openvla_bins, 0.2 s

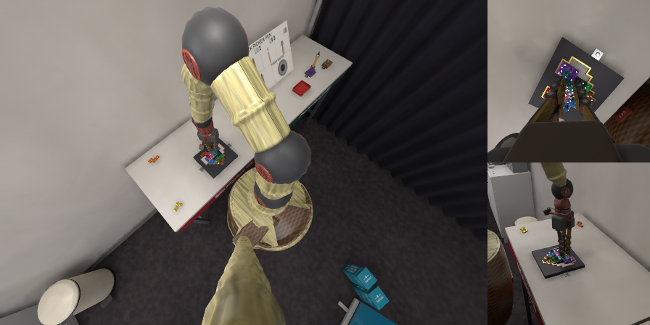R -172 -81 930, 0 37 93, 98 18 -7, 17. Camera 892, 0 -37 -93

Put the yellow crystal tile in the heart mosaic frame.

121 136 116 128 127 124 32
